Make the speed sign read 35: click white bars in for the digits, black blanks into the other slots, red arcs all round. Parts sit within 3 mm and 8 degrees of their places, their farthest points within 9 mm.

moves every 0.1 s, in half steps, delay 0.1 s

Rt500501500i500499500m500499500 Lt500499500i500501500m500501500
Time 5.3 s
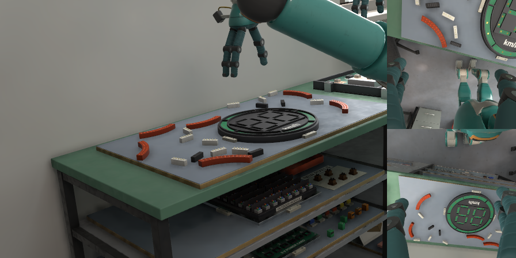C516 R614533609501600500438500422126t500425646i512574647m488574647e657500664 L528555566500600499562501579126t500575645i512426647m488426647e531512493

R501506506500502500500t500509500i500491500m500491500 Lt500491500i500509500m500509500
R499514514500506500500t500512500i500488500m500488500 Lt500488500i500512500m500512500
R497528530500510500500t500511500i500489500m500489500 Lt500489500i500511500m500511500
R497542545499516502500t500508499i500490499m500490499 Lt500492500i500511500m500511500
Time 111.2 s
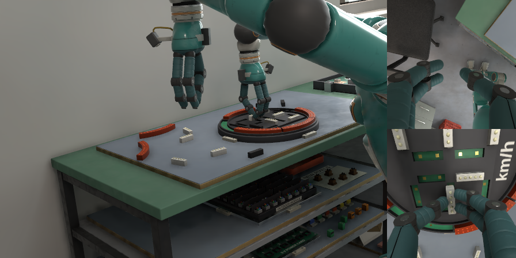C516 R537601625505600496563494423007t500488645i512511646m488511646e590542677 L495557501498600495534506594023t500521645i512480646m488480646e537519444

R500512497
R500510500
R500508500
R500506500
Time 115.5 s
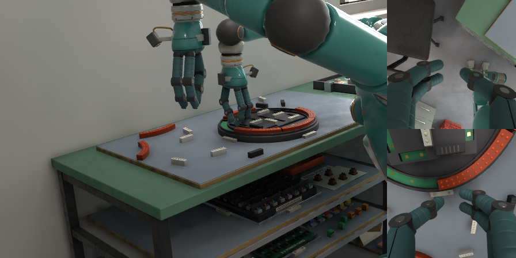C516 R519598600501600501557500418021t500480646i512519647m488519647e566541657 L495558501498600494534506594023t500521645i512480646m488480646e537520444

R451508419492508497500e448508429
R457516426492508497500
R463516438494506498500
R475516457496504499500
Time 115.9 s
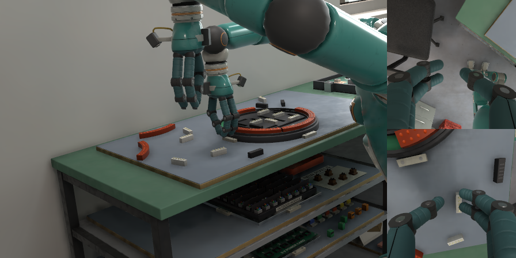C516 R509601584503600496552495415021t500480646i512519647m488519647e557544642 L495558501498600494534506594023t500521645i512480646m488480646e537520444

R486514475497504500500
R493510490
R497506498
hold
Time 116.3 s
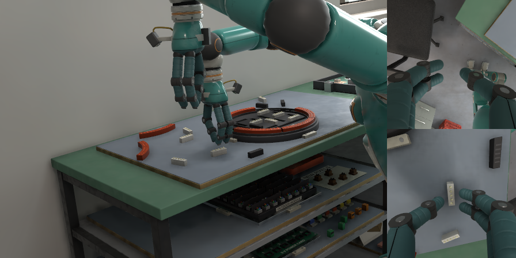C516 R507603580503600495550494414021t500480646i512519647m488519647e555545639 L495557501498600494534506594023t500521645i512480646m488480646e537519444

hold
hold
R498514499500498500500
R497528498
R498532499
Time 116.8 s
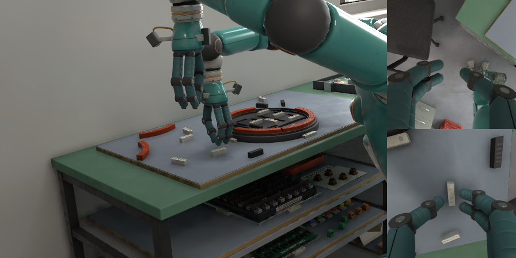C516 R507605580503600495551494414021t500480646i512519647m488519647e555547639 L495557501498600494534506594023t500521645i512480646m488480646e537520444

R500526500
R500516500
R500506500
hold
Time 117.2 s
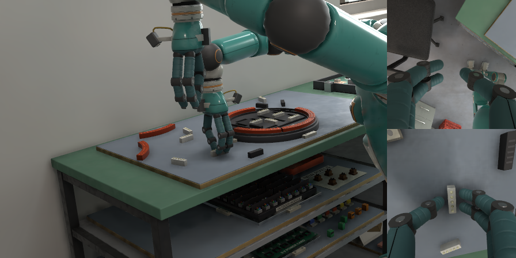C516 R507609580503600495551494414021t500480646i512519647m488519647e554549639 L495558501498600494534506594023t500521645i512480646m488480646e537520444

hold
Rt500506500i500494500m500494500
hold
Rt500506500i500494500m500494500
Rt500506500i500494500m500494500
